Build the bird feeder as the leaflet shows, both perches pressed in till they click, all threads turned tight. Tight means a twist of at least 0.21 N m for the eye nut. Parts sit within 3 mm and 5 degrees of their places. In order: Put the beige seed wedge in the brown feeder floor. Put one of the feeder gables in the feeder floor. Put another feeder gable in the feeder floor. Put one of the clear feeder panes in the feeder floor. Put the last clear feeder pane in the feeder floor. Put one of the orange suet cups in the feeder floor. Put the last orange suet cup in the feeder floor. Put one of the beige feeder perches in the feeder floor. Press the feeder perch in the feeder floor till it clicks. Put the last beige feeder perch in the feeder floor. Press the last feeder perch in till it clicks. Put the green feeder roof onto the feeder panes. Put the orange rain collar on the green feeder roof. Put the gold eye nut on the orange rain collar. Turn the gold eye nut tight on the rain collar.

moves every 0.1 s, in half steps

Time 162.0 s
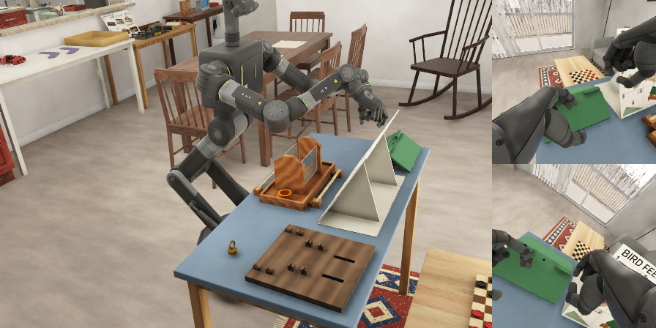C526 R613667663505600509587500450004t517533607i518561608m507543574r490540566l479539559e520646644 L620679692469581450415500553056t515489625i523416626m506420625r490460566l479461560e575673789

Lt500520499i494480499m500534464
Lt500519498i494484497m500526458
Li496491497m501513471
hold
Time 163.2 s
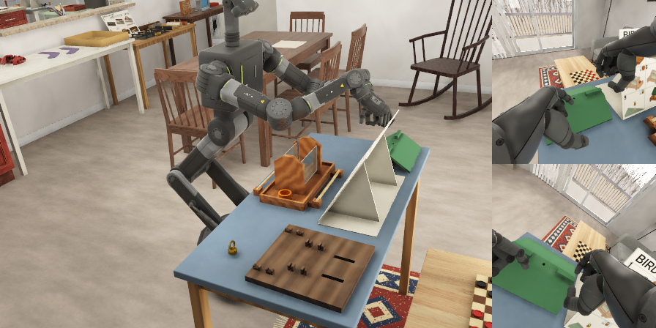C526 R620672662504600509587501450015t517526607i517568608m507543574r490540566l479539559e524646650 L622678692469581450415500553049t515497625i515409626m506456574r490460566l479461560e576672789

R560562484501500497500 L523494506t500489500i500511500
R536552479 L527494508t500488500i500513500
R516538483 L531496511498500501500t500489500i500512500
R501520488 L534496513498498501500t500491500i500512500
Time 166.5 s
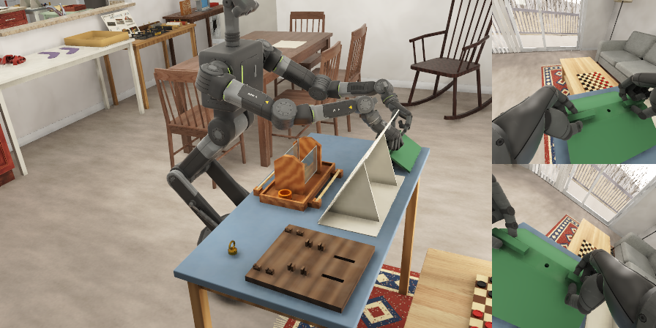C526 R631697659506599509587500450005t517531607i518560609m507543574r490540566l479539559e527650659 L650692693468576444413499550006t515468625i515437626m506457574r490460566l478461560e581664777

Rt500503500i500500499 Lt500493498i501507498m500500498r500500498l501500498
R496498502t500504500 Lm500500497r500500497
Rt501501499i501496498 Lt500494498m500500497l501500497
Rt501504497i502491497m500500498r500500498l500500498 Lt500494498m500500497r500499498
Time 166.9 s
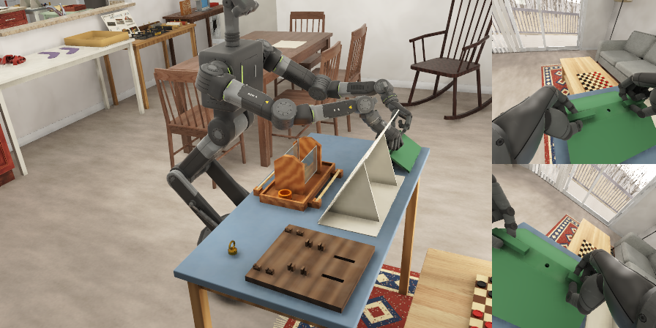C526 R631697659505599509587500450003t517534607i518560608m507543574r490540566l479539559e527650659 L650693693467577444413499550004t516467624i516440625m506456571r490460563l479461557e581664777

Rt501508495i502488494m500500497r500500497 Lt500493498i501506498r500499498l500499498
Rt501510494i502489494m500500497l501500497 Lt500493498i501506498m500500498r500499498
Rt501511494i502489494m500500497r500500497 Lt500491498i501507498m500500498r500499498l500499498
R497488499m500500497r500500497l501501498 L497490499m500500497r500500497l500500498
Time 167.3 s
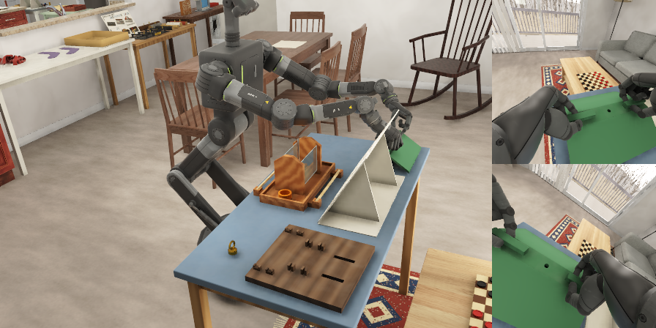C526 R631697659505599509587500450002t518533606i519558608m507543570r490540563l479539557e527650659 L650693693467577444413499550002t516466624i516441625m506456569r490459561l479460555e581664777

R497474499m500500497l500500498 L497474499t500492498i501506498m500500497r500500497l500500498
R494452506m500500497r500500497l500500498 L493454504t500493498m500500497r500499497l500499498
R487436514 L486434512m500500497l500499498
R476426527i502488494m500500497r500500497l500501498e495484478 L474426528t501493498i501508498r500499498l500499498
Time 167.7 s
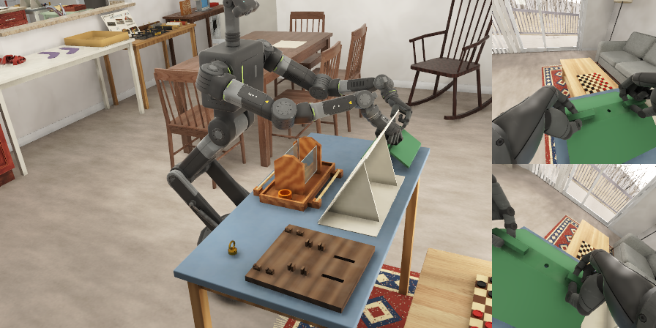C526 R630690660506599509587499450002t518533606i519558608m507543567r491540559l479540554e527649657 L649686694468577445413499550002t515465624i516440625m507456565r490458558l478459553e581663779

R463428538e490490473 L462428539t501491497i501510497m500499498
R452434546 L451436544t501489496i502512496r499499499
R443440546m500501498r499501499l500501498 L444442543500500500500t501486495i502514495m500499499
R436444541 L437444538t502484494i503515494
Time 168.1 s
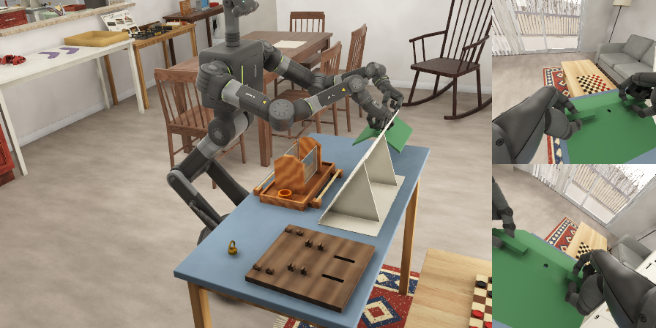C526 R622677668506599508587499450002t519533606i521557609m507544564r490540558l479541552e524648651 L641673703468577444413500549002t515465624i516441625m507455563r490457556l478458551e580665790

R429446533 L428446531t502483494i503517494r500500499
R425450524m500501499r500501499 L424448523i503517493
R421450517501498502500 L422450515
R418454507e473500462 L419454505e494502528
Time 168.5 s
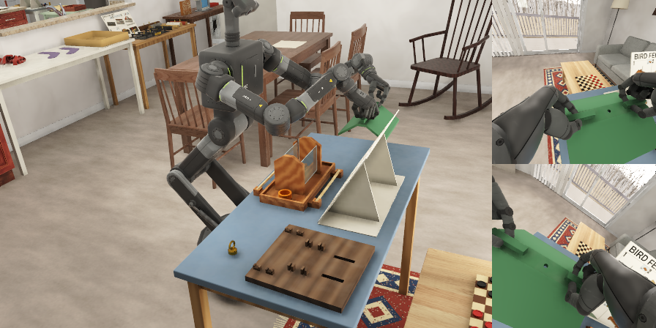C526 R608667674506599508587499450003t519533607i521558609m507545563r490541556l478541551e519650646 L628663708469577444413500549001t515465624i516441625m507455563r490457556l478458551e578667799

R417456497r500502499 L416456495
R416460486 L413458485
R416462479 L415462477
R417466472 L418466469
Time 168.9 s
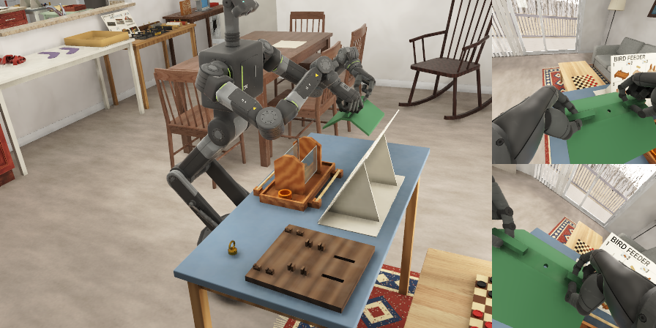C526 R592659672506599509587499450003t519533606i521557609m507545562r490543556l478541551e513650638 L612656706469577444413500549001t516465624i516441625m507455563r490457556l478458551e578668801

R419470466 L419470462
R421472458e446490449 L420472456
R423476453e437470436 L422476451
R425478449e426456429 L424476447
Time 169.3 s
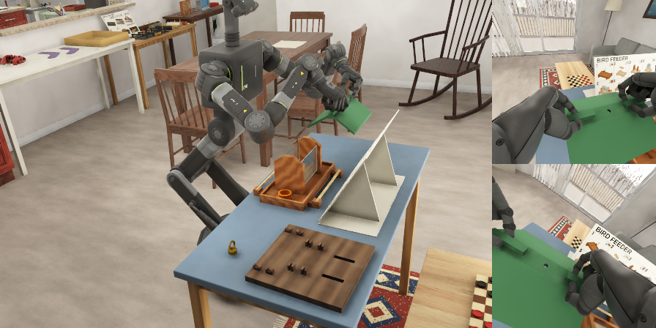C526 R577654664506599509587499450003t519533607i521558609m507545562r490543556l478541551e502649628 L596650699468577444413500549001t515465624i516441625m507455563r490457556l478458551e578668794

R426482446e421464438 L425482445
R428482445e420480452 L429482443
R429486443e418490460 L428488441
R432490441 L431488439
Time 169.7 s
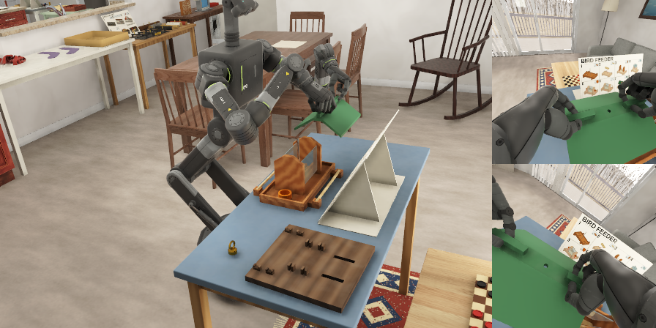C526 R563652653506599509587499450003t519533607i521558609m507545562r490543556l478541551e486644618 L582648688468577445413500549001t515465624i516441625m507455563r490457556l478458551e578668782

R435492437 L432492436
R437494436 L436494435
R438496435 L437498434e497482438
R438500435 L437498434e509466450
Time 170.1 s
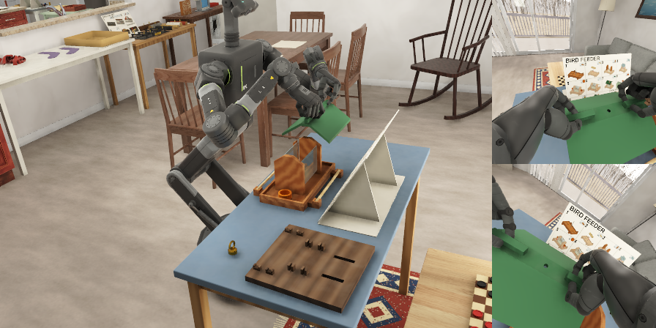C526 R552651642506599509587499450003t519533607i521558609m507545562r490543556l478541551e467642612 L571647677468577445413499549001t515465624i516441625m507455563r490457556l478458551e577666768

R440502434 L439502433e517454455
R442506433 L441506432e514452454
R445508432e395474504 L443510431e500464445
R447512431e396466508 L445514430e483482439
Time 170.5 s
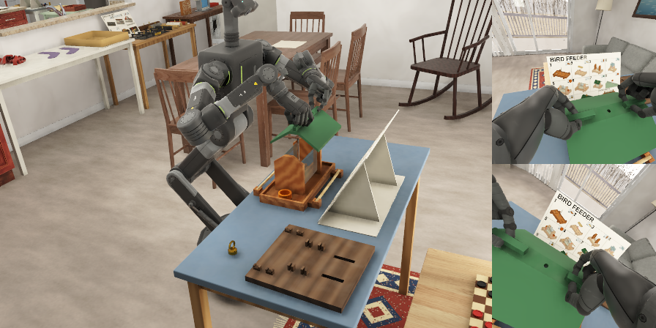C526 R539652627506599509587500450003t519533607i521558609m507545562r490543556l478541551e446637611 L558648661468577445413499549001t515465624i516441625m507455563r490457556l478458551e579658759

R448518432 L446520433t503483494i503516494
R457524444 L457524444
R472530465 L472528465
R488524486 L487526484
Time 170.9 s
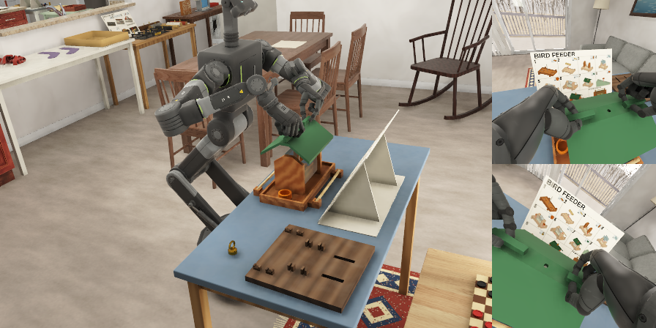C526 R530657615505599509587500450003t519533607i521558609m507545562r490543556l478541551e430628614 L549653650468577445413499550001t516465624i516441625m507455563r490457556l478458551e574659750

R496512497
R501502502
Rt501511495i500488493
hold
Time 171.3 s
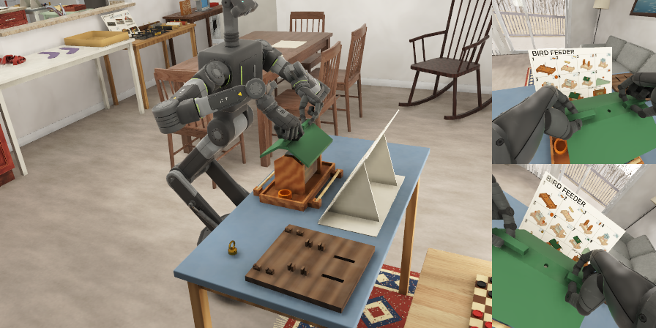C526 R529659615505599509587500450003t518533607i520558609m507545562r490543556l478541551e428627614 L549655649468577445413499549001t516465624i516441625m507455563r490457556l478458551e573660750

R501498502
R503500501499498498500 L499500503498498496500
R507502501497496495500 L500502504497496495500
R505502502 L500502504
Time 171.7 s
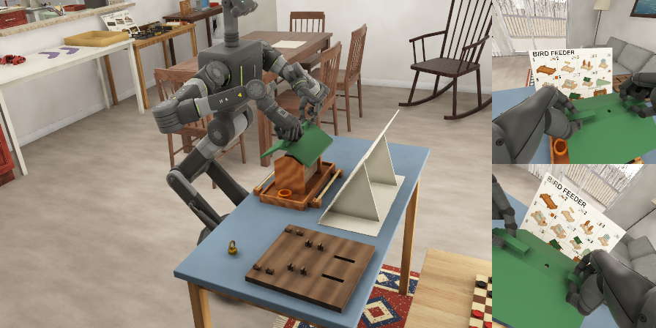C526 R530660615507599509588498452003t518533607i518558609m507545562r490543556l478541551e428627615 L549656649470577444413501548001t516464624i516441625m507455563r490457556l478458551e573660750

hold
hold
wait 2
R502498504 L500498504
L503498505
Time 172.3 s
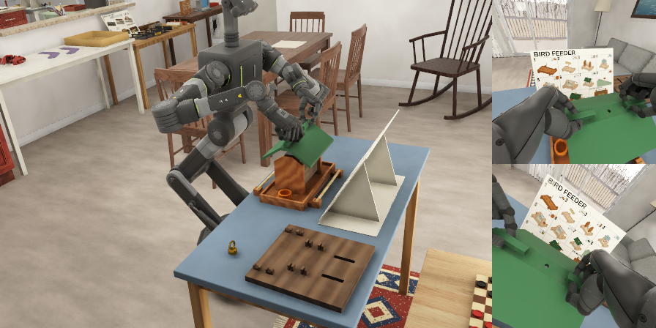C526 R530660615508599508588497452003t518533607i518558609m507545562r490543556l478541551e428627615 L549656649471577443412502548001t516464624i516441625m507455563r490457556l478458551e573660750

hold
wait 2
L499498503
R500496504 L500500504
R500498504498502501500 L498502505497500499500
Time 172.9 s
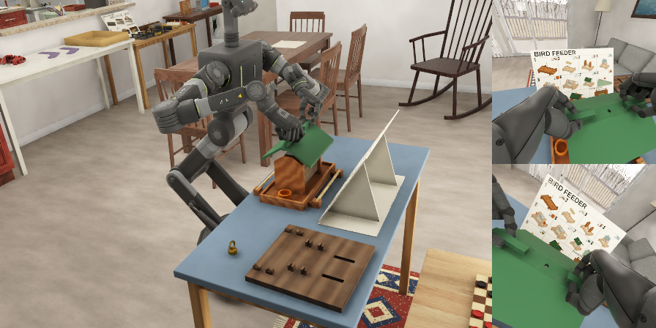C526 R531660615508599508588497452003t518533607i518557609m507545562r490543556l478541551e428627615 L549656649471577443412502548001t516464624i516441625m507455563r490457556l478458551e573661750

R500502504 L500506504
R499506503 L499508503
R499508503 L499508503
R499508503 L499508503
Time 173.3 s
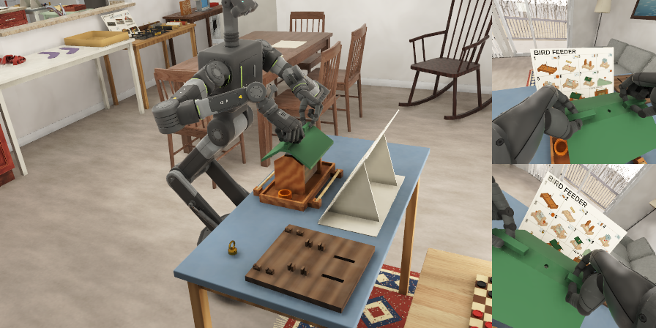C526 R531662615507599507587497452003t518533607i518557609m507545562r490543556l478541551e428627615 L549658650471576442412503548001t516464624i516441625m507455563r490457556l478458551e572662751

R499508503 L499510503
R499508503 L499510503
R499508503 L499510503
R499508503 L501508502
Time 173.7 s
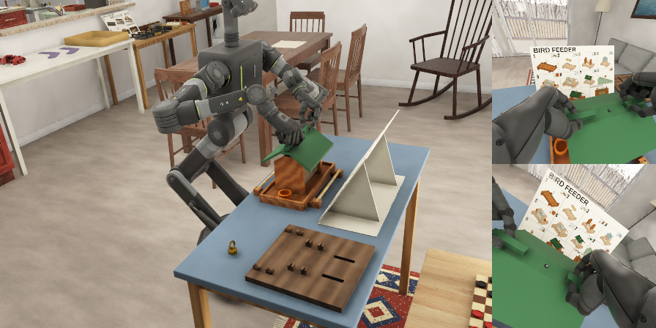C526 R530664615507599507587497452003t518533607i518557609m507545562r490543556l478541551e428627615 L549660650471576442412503548001t516464624i516441625m507455563r490457556l478458551e572663752

R501508502 L501508502
R501508502 L499508503
R501508502 L499508503
R499508503 L499508503
